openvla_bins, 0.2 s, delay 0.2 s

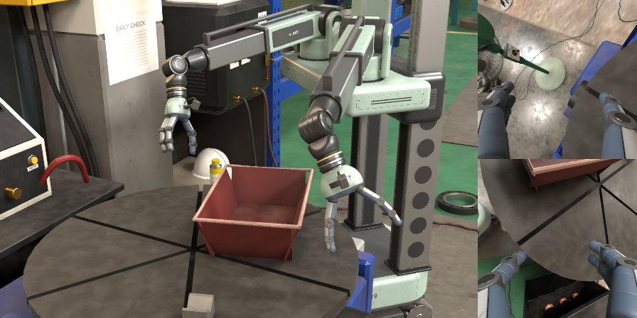R -172 -32 1770, 8 99 -12, -55 -6 -83, 97, tips 0 -58 146, 12 56 147, -12 56 147. L 263 156 1280, 40 91 -9, -91 41 11, 126, tips 0 75 145, 12 -74 147, -12 -74 147. Camera 739, -2 -93 -36

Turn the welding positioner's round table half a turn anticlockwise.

123 114 138 132 135 114 178 128 131 128 128 130 128 128 130 128 128 143 134 128 128 128 255 128 128 128 128 128 128 128 128 128
